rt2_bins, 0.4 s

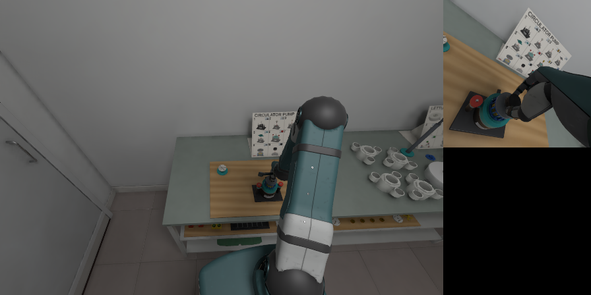R 507 -198 934, 0 0 -100, 90 -43 0, 14, tips 14 26 124, 16 67 125, 7 44 70. Camera 19 159 1739, 67 -12 -73, -18 -98 0

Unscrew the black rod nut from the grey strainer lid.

0 128 128 128 128 128 128 255 125 132 128 130 126 127 128 128 128
